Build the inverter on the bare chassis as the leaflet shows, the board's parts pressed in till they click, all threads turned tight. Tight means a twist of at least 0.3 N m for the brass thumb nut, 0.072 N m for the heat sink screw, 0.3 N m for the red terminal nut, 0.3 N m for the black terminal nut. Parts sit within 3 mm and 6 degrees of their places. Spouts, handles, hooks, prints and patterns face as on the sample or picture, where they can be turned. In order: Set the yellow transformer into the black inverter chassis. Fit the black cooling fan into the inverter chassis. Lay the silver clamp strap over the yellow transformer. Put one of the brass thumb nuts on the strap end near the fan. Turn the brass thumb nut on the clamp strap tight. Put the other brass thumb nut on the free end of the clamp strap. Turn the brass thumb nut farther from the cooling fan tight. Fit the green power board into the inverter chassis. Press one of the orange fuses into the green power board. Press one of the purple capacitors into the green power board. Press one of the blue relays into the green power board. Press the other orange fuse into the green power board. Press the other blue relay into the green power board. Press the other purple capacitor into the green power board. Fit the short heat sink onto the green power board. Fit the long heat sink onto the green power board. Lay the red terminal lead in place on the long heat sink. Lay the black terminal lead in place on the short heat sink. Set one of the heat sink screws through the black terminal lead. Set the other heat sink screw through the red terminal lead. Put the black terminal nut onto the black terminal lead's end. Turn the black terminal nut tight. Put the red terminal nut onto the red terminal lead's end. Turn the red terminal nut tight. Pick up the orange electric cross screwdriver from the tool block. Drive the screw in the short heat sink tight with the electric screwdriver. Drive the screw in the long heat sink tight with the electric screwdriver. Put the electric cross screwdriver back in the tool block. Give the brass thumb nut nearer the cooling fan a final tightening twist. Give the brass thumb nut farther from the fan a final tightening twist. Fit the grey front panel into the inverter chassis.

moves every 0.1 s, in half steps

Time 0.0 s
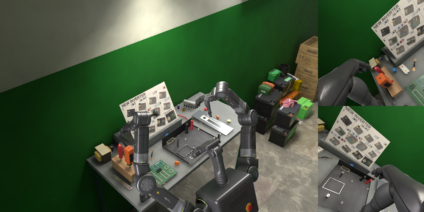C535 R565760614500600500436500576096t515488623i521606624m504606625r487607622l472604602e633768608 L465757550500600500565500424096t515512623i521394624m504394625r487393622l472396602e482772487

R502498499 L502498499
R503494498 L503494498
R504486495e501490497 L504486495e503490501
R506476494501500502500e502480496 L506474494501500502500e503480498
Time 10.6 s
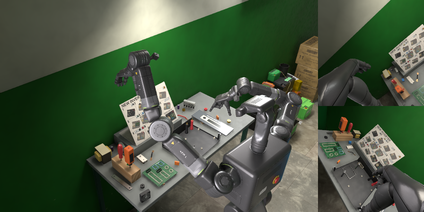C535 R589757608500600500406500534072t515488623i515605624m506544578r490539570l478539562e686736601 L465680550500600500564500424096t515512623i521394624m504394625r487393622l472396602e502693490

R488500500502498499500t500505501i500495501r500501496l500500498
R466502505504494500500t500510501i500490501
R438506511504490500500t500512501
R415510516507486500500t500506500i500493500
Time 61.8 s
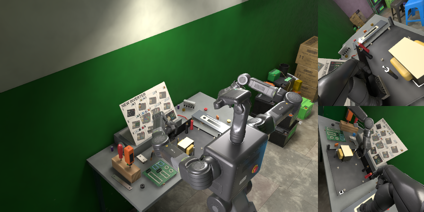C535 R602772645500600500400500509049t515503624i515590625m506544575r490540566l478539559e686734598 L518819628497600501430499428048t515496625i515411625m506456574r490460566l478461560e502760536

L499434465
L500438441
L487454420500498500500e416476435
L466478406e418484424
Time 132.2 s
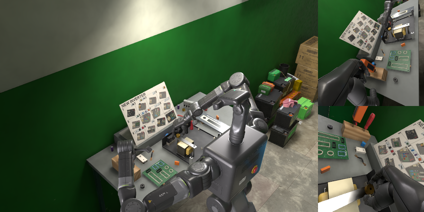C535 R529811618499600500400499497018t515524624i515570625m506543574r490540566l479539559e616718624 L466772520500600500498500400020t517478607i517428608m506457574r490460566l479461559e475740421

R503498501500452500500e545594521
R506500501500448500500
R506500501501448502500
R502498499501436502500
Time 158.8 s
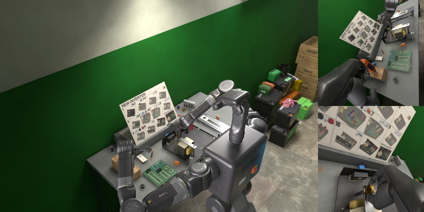C535 R529811618500600500474500597008t508531623i517563624m507545563r490543556l478542551e601729624 L466772520500600500498500400020t517478607i517428608m506457574r490460566l479461559e475740422

R503498505500518500500t516543477i505466482
R503498505500536500500
R503498505500544500500e467504490
R503498505500542500500t518543477
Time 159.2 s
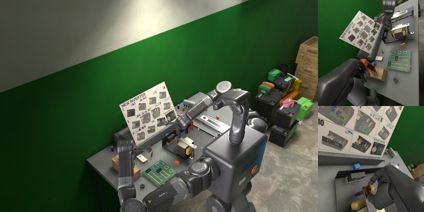C535 R529811618500600499497501600007t505532622i518562623m507545563r490543556l478542551e596730623 L466772520500600500498500400020t517478607i517428608m506457574r490460566l479461559e475740422

R504498502502526499500
Rt522543476
R507496503500504500500
hold
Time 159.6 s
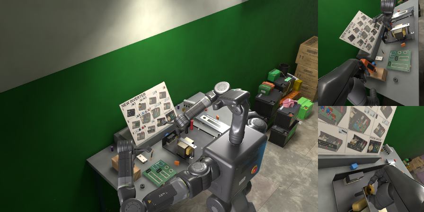C535 R529811618500600500505500600006t505532622i518562623m507545563r490543556l478542551e594731622 L466772520500600500498500400020t517478607i517428608m506457574r490460566l479461559e475740422

Rt518534486i502474488
R504498502t507512497i500491497
Rt500499500i499500500
Ri499501500
Rt501499500i500502500
Rt501499500i500502500
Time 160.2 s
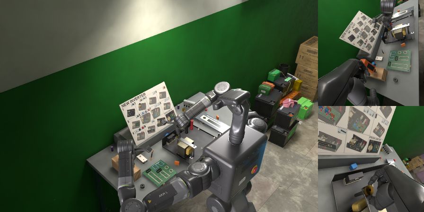C535 R529811619500600500506500600010t504529623i518564624m507545563r490543556l478542551e594731622 L466772520500600500498500400020t517478607i517428608m506457574r490460566l479461559e475740422

Rt501498499i500503500
Rt501498499i500503500
Ri500501500
Rt502497501m500499502r500499502l500499501
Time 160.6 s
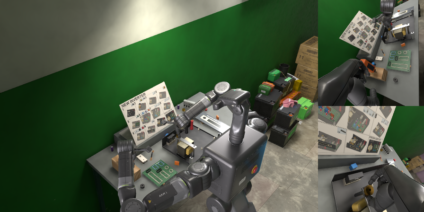C535 R529811619500600500506500600014t505527622i518567624m507545563r490543556l478542551e594731622 L466772520500600500498500400020t517478607i517428608m506457574r490460566l479461559e475740422

Rt506496502i498501501m500499506r500497503l500499502
Rt508497502r500497505l501498505
Ri498502501m500500506r500499506l501499503
Rt505500501i498502501m500499506r500500507l501498506
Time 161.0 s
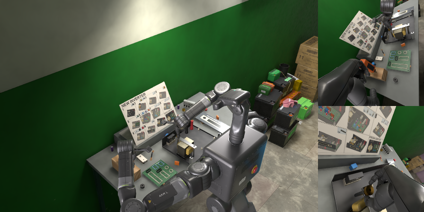C535 R529811619500600500506500600018t512523624i516568625m507544569r490540561l478540555e594731622 L466772520500600500498500400020t517478607i517428608m506457574r490460566l479461559e475740422

Rt503505500i499499500r500500504
R504498502500496500500t502501500i499501500m500500502l500500502
R504498502500488500500m500500501r500500501l500500501
R506498501500478500500l500500501
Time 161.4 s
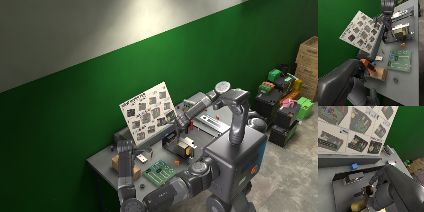C535 R529811619500600500502500600018t515524624i515570625m507543573r490540565l479539558e595731622 L466772520500600500498500400020t517478607i517428608m506457574r490460566l479461559e475740422

R504498500500458500500
R503498501498442501500e546486513
R503498501498434501500
R503496501501434502500
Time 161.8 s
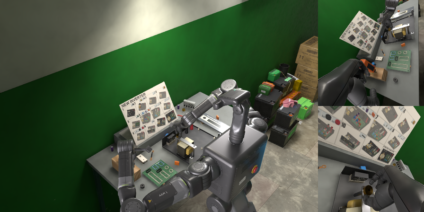C535 R529811619500600500464500593018t515524624i515570625m507543574r490540566l478539559e604729625 L466772520500600500498500400020t517478607i517428608m506457574r490460566l479461559e475740422

R503498498501444502500e549492509
R502498499500460500500
R501498502500478500500
hold
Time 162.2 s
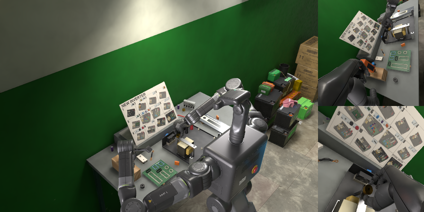C535 R529811619500600500436500577018t515524624i515570625m507543574r490540566l478539559e611728626 L466772520500600500498500400020t517478607i517428608m506457574r490460566l479461559e475740421

R502498499
hold
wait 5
Rt500504500i500495500
hold
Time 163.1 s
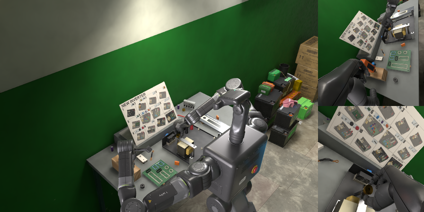C535 R529811619500600500437500577017t515525624i515569625m507543574r490540566l478539559e611728626 L466772520500600500498500400020t517478607i517428608m506457574r490460566l479461559e475740421

Ri500495500
Rt500498500i501495500
Ri501495500
Rt500501500i500499500
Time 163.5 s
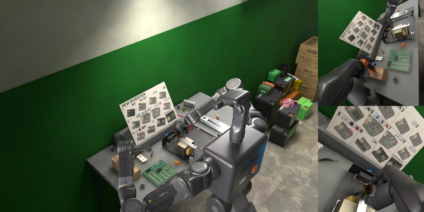C535 R529811619500600500437500577014t515525624i515564626m507543574r490540566l478539559e611728626 L466772520500600500498500400020t517478607i517428608m506457574r490460566l479461559e475740421

Rt501517496i502485495m500500499r500500498l500500499
Rt502528491i504475489m500500497r500500497l501500497
Rt502522493i503480492
R502498499t502522493i504479492m500500497r500500497l501501497
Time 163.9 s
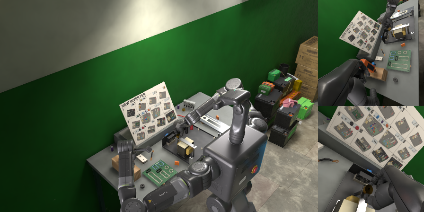C535 R529811619500600500437500577010t515527624i515562625m507543572r490540564l479539558e611728626 L466772520500600500498500400020t517478607i517428608m506457574r490460566l479461559e475740421

Rt502527491i505475489m500500497r500500497l501501497
Ri505474489m500500497r500500497
Rt503532488i506470486m500500497r500500497l500500498
Rt503536485i507466483m500500497r500500497l500500498
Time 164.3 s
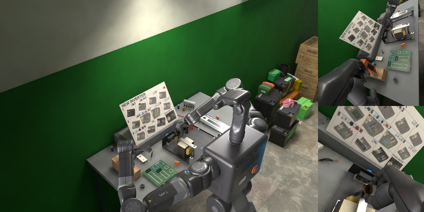C535 R529811619500600500437500578010t516528624i515562625m507543568r490540560l479540554e611728626 L466772520500600500498500400020t517478607i517428608m506457574r490460566l479461559e475740421

Rt504539481i508463479m500500497l500500498
R501498497t505543478i509459475m500500497r500501498l500501498
hold
Rm500501498
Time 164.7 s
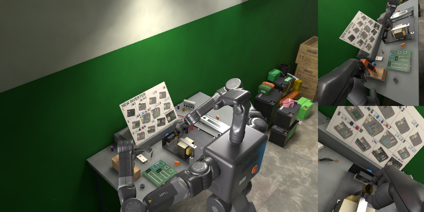C535 R529811619500600500437500578009t516529624i515563625m507544564r491541557l479541552e611728626 L466772520500600500498500400020t517478607i517428608m506457574r490460566l479461559e475740421

Rt504542478r499501499l500501499
hold
R500498500498504501500
R500498500498524501500i509458474m499501499r500502499
R500498500500546500500e460502493
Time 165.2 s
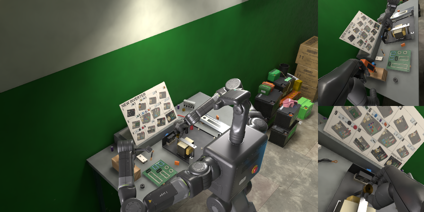C535 R529811618500600500443500582009t515529624i515563625m507545563r490542556l478542551e610728626 L467772520500600500498500400020t517478607i517428608m506457574r490460566l479461559e475740421

R500498500500556500500
R500498500500554500500
R503498501500534500500
Rt514541479i508459475
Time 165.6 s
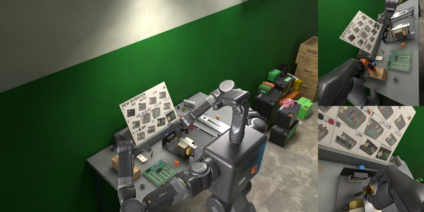C535 R529811618499600500475500597008t507530623i517562625m506545562r490543556l478542551e601730624 L466772520500600500498500400020t517478607i517428608m506457574r490460566l479461559e475740422

hold
hold
R504496500499522498500
R503496501499546498500t516541479i508460476e458500486
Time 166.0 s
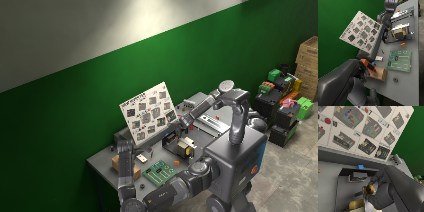C535 R529811618499600499481500598008t507530623i517562625m506545562r490543556l478542551e600730624 L466772520500600500498500400020t517478607i517428608m506457574r490460566l479461559e475740422

R503498501500554500500
R504496500502552499500t519541478
R506496498499532498500t521541478i507462477
R506496498499512498500t524541478i507462478
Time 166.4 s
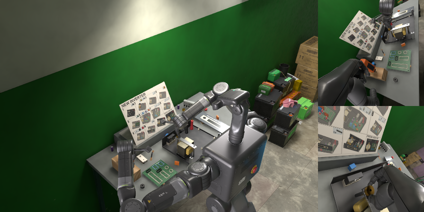C535 R528811619500600500514500599006t502531622i518560624m506545562r490543556l478542551e592732621 L466773520500600500498500400020t517478607i517428608m506457574r490460566l479461559e475740422

hold
R507496496500502500500t526541478
hold
hold
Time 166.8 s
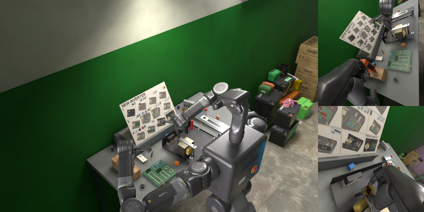C535 R529811619499600500515500599007t504531622i518561624m506545562r490543556l478542551e592732621 L466772520500600500498500400020t517478607i517428608m506457574r490460566l479461559e475740421

R504496500499510498500
R504496500499518498500
R503496498500516500500t524542477i507462478
hold
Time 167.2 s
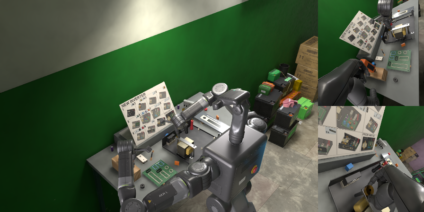C535 R529811619500600500523500597007t504531622i518561624m506545562r490543556l478542551e591732621 L466772520500600500498500400020t517478607i517428608m506457574r490460566l479461559e475740421

hold
R503496498497508499500
R503496498497516499500
R505496497500512500500
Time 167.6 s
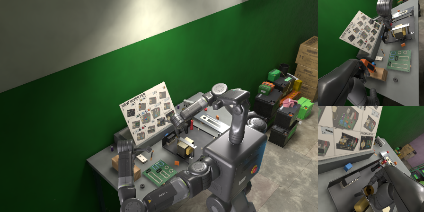C535 R529811619500600500527500596007t504531622i518561624m506545562r490543556l478542551e590733620 L466772520500600500498500400020t517478607i517428608m506457574r490460566l479461559e475740421

R503496498500506500500
hold
hold
Rt515523492i502479491
Rt499500500i500499500
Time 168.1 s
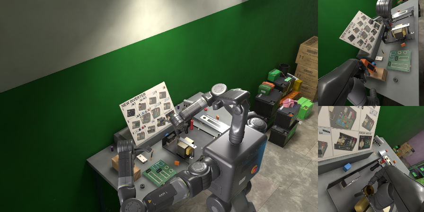C535 R529811619500600500530500595007t504531622i518561624m506545562r490543556l478542551e589733620 L466772520500600500498500400020t517478607i517428608m506457574r490460566l479461559e475740421

Rt500499500i500501500
Rt501499500i500502500
R505498497t502498500i500501500
Rt501497500i500501500
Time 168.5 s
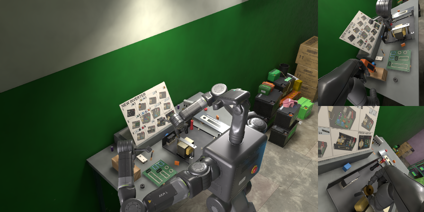C535 R529811618500600500531500595011t504529622i518565625m506545562r490543556l478542551e589733620 L466772520500600500498500400020t517478607i517428608m506457574r490460566l479461559e475740421

Rt504493501i499506500m500499504r500498504l500499503
Rt507495502i498508500m500498507r500499503
Rt508497502i498507500m500499508r500498507l501498506
Rt506500501i498501500m500500507r500500504l500499504
